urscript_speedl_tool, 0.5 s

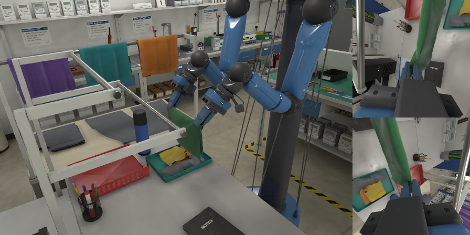R -40 432 973, -56 77 -32, -65 -64 -40, 9. L 60 430 807, -65 75 -15, 66 64 40, 11. Base. Camera 834, -2 45 89, 100 5 0

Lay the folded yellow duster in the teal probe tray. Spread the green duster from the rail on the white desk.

speedl(in_tool([0.001, -0.002, 0.002, 0.01, 0.00, 0.00]), a=5) # right
rq_move(242) # right
speedl(in_tool([-0.001, 0.001, 0.002, 0.00, 0.00, 0.00]), a=5) # left
rq_move(239) # left
set_base([0.000, 0.000, 0.000])
